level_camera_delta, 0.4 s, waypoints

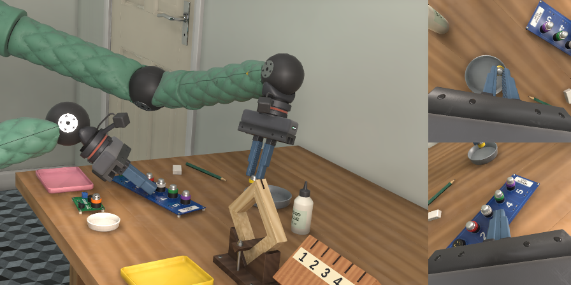R -94 501 1320, 81 58 -1, -2 0 -100, 0. L 120 459 1338, -20 94 -29, -84 -1 55, 12. Camera 523, 2 29 96, 100 -7 0

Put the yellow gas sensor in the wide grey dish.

R501513500500500503501 L509530498500499499488
